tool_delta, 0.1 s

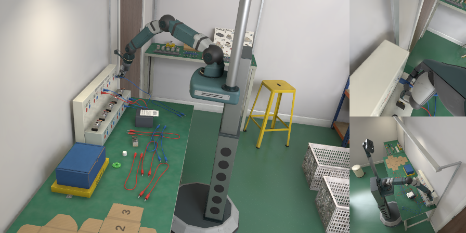R -317 840 2075, -39 82 -43, 13 51 85, 0, tips 18 36 106, 19 56 107, 7 45 63. Base. Camera 1824, 4 47 88, 100 -8 0

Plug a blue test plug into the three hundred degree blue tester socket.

R500500500500500500500t501504498i501496498m500500500 B500500500
